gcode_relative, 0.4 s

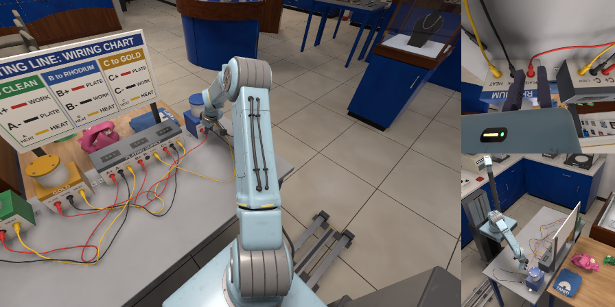R 623 -261 96, 25 7 -96, -26 97 0, 22. Base. Camera 1 133 713, 52 -45 -72, -65 -76 0

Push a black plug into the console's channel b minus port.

G91 G1 X-10.9 Y-85.3 Z-2.1 A-0.5 B-0.2 C4.5 S21.6
